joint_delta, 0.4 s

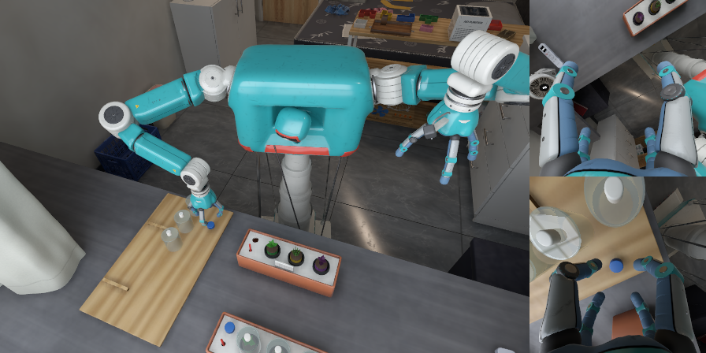R joints 52 73 -79 132 65 -72 -18, 298 -298 86, -1 -1 -100, -3 100 -1, 61, tips 0 -37 123, 37 0 123, 0 37 123, -37 0 123. L joints 101 75 -58 100 -62 115 -34, 388 302 502, 0 0 -100, 0 -100 0, 126, tips 0 73 123, 73 0 123, 0 -73 123, -73 0 123. Torso joints 481. Base. Camera 911 19 967, -67 -12 -73, -12 99 -4

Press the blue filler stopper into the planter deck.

R487485492476482511494496t500504500i497500500m500497500r503500500 L500498499497498500499500 B501500500
